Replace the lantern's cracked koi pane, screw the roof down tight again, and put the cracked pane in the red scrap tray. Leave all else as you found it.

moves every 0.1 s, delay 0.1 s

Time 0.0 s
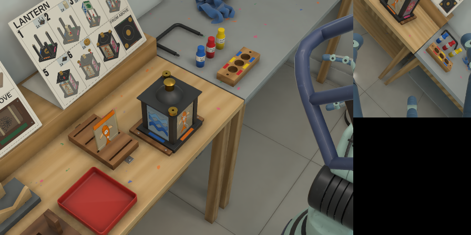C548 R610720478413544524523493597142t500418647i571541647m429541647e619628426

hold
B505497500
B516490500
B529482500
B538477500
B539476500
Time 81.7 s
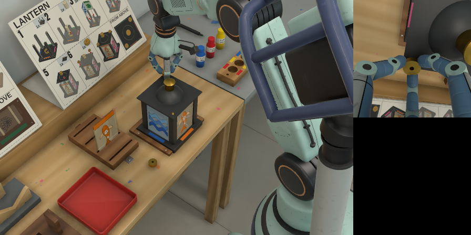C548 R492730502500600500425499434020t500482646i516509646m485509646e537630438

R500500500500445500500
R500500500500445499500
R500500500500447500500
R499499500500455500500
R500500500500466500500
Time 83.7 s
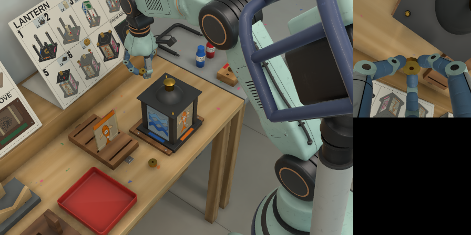C548 R473730501501600500439500420019t500482646i515509646m485509646e528637441

R484519500501550500500
R485521499500549500500
R487522499500549501500
R490523500500549501500
R492524500500549501500
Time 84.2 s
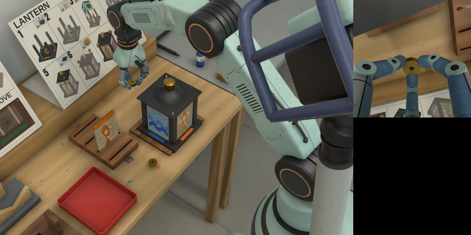C548 R465741501500600500400500502019t500482646i515509646m485509646e522644444

R493526500500550500500
R494527500501548500500
R495530500501548500500
R496532500500546501500
R498533500500542501500i483488489m516488490
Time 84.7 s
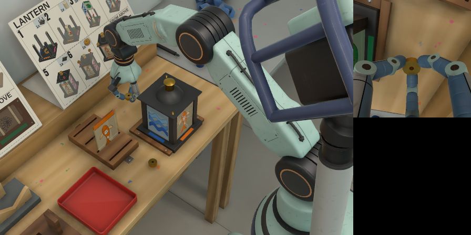C548 R461757501501600500443500582019t500482646i515509646m485509646e517652448

R499527500500529500500
R500520500500516500500
R500514500501507501500
R500511500t500511495i489491494m511492494
hold
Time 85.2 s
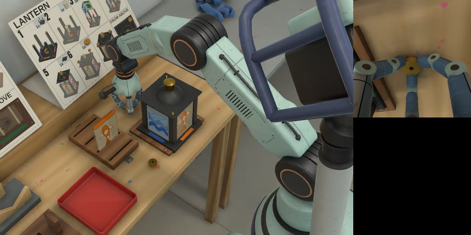C548 R461769501500600500478500598019t500482646i515509646m485509646e514659450

R500501500
Ri488492493
hold
Rt500509496i491494495m508493495
Rt500503499i497498499m503498499
Rt500499500i501500500m499501500
Rt500497500i503501500m497502500
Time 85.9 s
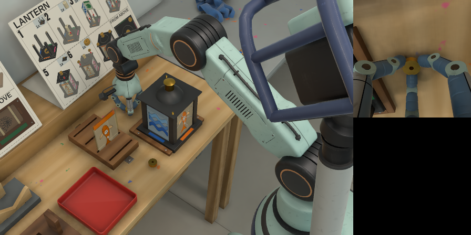C548 R461770501500600500478500598021t500481646i516509646m484509646e513660451

Rt500495500i504502500m496502500
Rt500489500i510506500m491505500
Rt500492500i508505500
Rt500496500i505504500
hold
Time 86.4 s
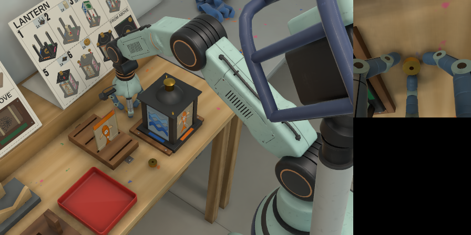C548 R461770501500600500478500598040t500471646i525513647m476514646e513660451

hold
R500498500
R500493500
R500486500500499500500
R500474499500497500500
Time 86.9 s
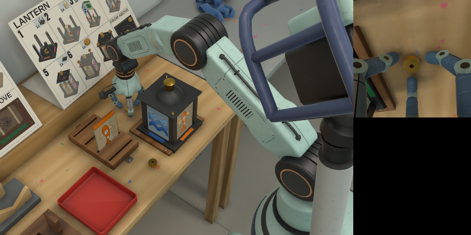C548 R461768501500600500478500597044t500470646i526515647m474515646e514659450

R501463499500494500500
R502454499500491500500
R504450498499489499500
R506448497499487499500
R508450496500485500500
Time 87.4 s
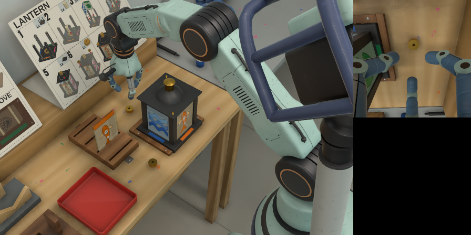C548 R462744500500600500463500593044t500470646i526515647m474515646e519648446

R512451494500484500500
R516452491500484499500
R522456488500484499500
R527463485499485499500
R535472480499486499500
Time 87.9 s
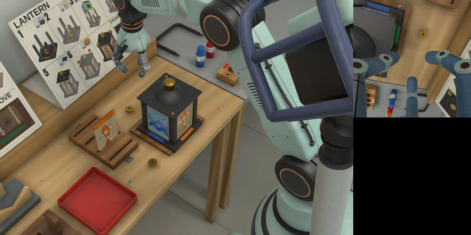C548 R473717495500600500435499576044t500470646i526515647m474515646e532631435

R541483477500486500500
R540495478500489500500
R537501480499491499500
R526503485499494499500
R516503491499497499500
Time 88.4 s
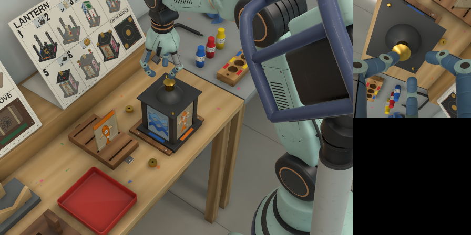C548 R492713485499600500421499562044t500470646i526515647m474515646e544620423

R508502496
hold
hold
R499506500
R500513500
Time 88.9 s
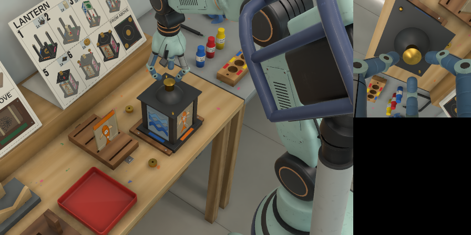C548 R495714483500600500420500561044t500470646i526515647m474515646e546619421

R500518500
R500519500
R500517500
R500513500
R500507500
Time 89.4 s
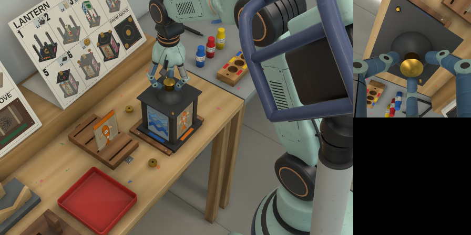C548 R495723483500600499420500561044t500470646i526515647m474515646e544620424

R500502500
hold
hold
Rt500505500i496498500m503498500
hold
Rt500505500i496498500m503498500
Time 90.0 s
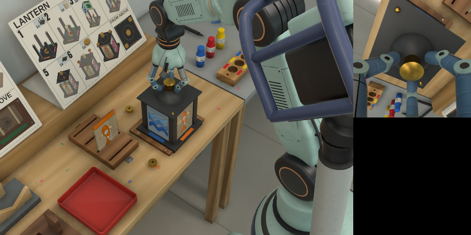C548 R495725483500600500420500561038t500474646i524514647m476514646e543621424

Rt500505500i496497500m503498500
Rt500504500i496497500m503498500
Rt500504500i496497500m503498500
Rt500505500i496498500m504498500
Rt500499500i495498500
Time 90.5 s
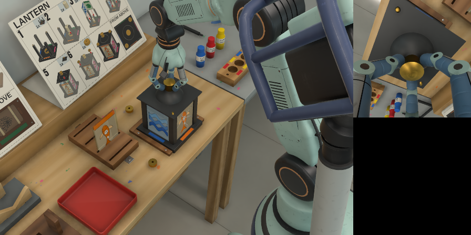C548 R495725483500600500420500561028t500479647i519511647m480512646e543621424

Rt500499500i495498500m504498501
Rt500505499i495497498m503498499
Rt500514495i486492492m513492493
Rt500521490i477487484m523487485
Rt500522488i474485482m526486483
R500495500
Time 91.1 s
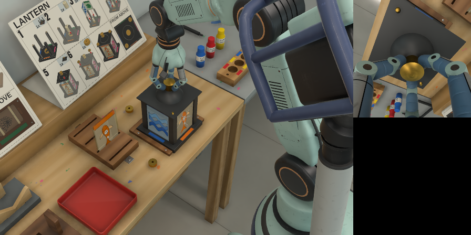C548 R495725483500600500420500561022t500482647i516509646m482510646e543621424

R500489500t500518491i478487486m522488487
R501483501t500519490i476486484m524486485
R503479504t500520489i475486483m525486484
R511478513
R519480523
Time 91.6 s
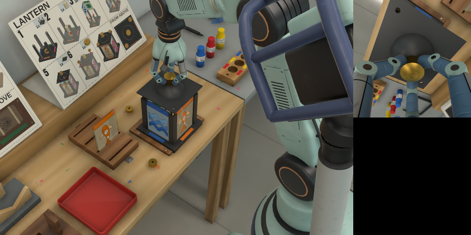C548 R496718484500600500420500561021t500482646i516509646m483510646e545620422

R527488531
R532497537
R532508537
R531517536
R527526531
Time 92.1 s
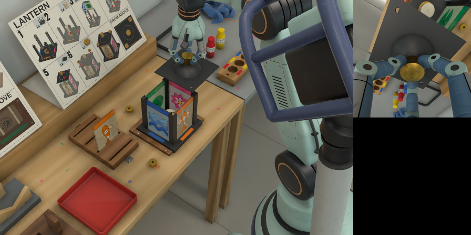C548 R510714501500600499420500561021t500482646i515509646m483510646e547621430

R523533526
R518540521
R514545517
R509547512
R506549507
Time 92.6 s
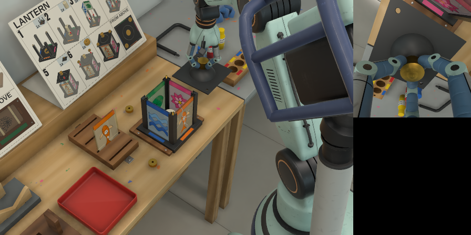C548 R521734515500600499420500561021t500482646i515509646m483510646e546629444

R504546504
R502541502501500500500
R501531500
R500521499
R500514499
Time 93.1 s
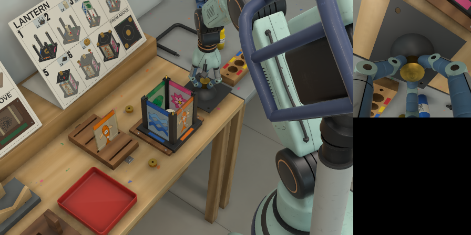C548 R524757518500600499420500561021t500482646i515509646m483510646e543639455

R500510500
hold
R500500500i474487483m525487484
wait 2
R499501500t500510495i486493493m514493493
Rt500499500i500499500m500499500
Rt500498500i502501500m498501500
R500501499t500496500i503502500m497502500
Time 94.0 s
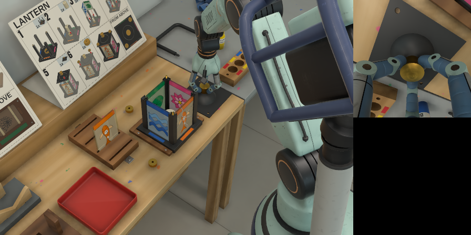C548 R523762518500600500420500561024t500481646i517510646m481511646e542641457

Rt500492500i508505500m493504500
R500500500t500491500i508505500m492505500
Rt500494500i506503500m496503500
Rm499500500
Rm501499500
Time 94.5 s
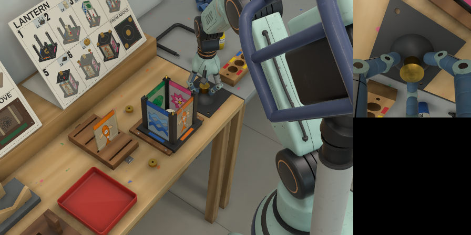C548 R523762518500600500420500561042t500471646i524514646m474516646e542641457

hold
R500497500
R500491500
R500481499
R499469498
R497461493
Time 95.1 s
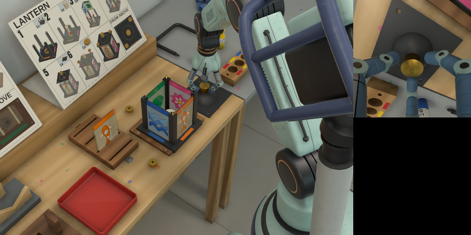C548 R523758518500600500420500561042t500471646i525515646m475515646e543638455

R494457487
R490459479
R487463471
R485469465
R483476461
